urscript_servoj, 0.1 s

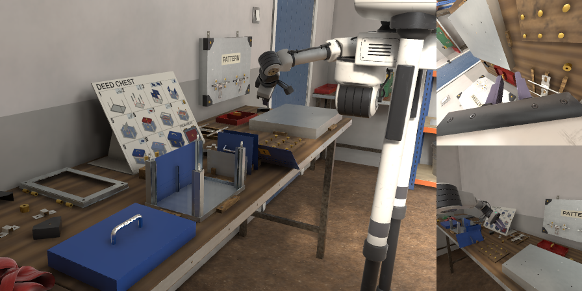R joints 91 109 -86 135 62 -98 40, 619 -276 173, 29 -69 -66, 5 70 -71, 26. Torso joints 577. Base. Camera 28 1190 445, 46 -84 -28, -87 -48 2
servoj([1.5816, 1.9077, -1.5027, 2.3481, 1.0737, -1.7057, 0.6991])
rq_move(195)
set_torso([0.577])
set_base([0.000, 0.000, 0.0000])

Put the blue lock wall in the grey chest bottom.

set_base([-0.020, 0.033, 0.0016])
